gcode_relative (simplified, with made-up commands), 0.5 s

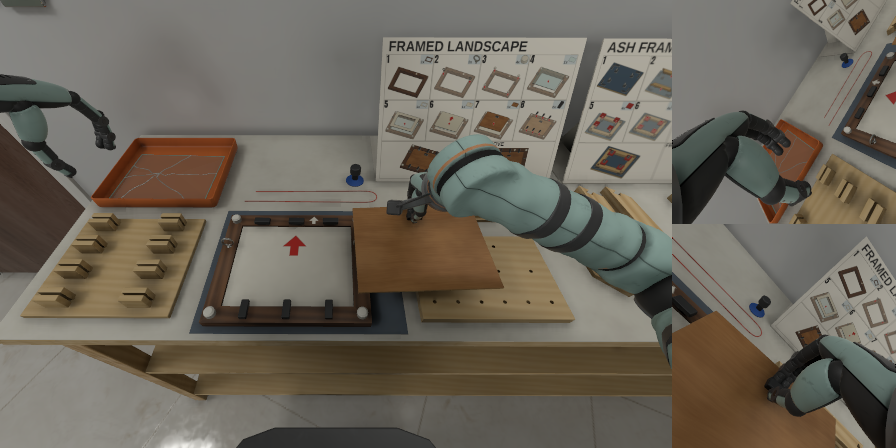R 501 -139 940, 1 -1 -100, 100 -3 1, 6, tips 12 31 103, 16 49 105, 4 50 104. L 461 320 1102, 0 0 -100, -95 30 0, 44, tips 12 -11 104, 18 -68 105, 3 -68 105. Base. Head 0 41. Camera 161 1 1330, 63 0 -77, 0 -100 0

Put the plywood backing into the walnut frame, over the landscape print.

T1 G91 G1 X12.2 Y103.2 Z0.1 A0.3 B-1.7 C1.2 S0.0
T1 M100 (thumb) 1.1 0.7 -0.6
T1 M100 (index) 0.1 -1.5 -1.1
T2 G91 G1 X-0.2 Y0.7 Z-0.1 A0.0 B0.0 C0.0 S44.1
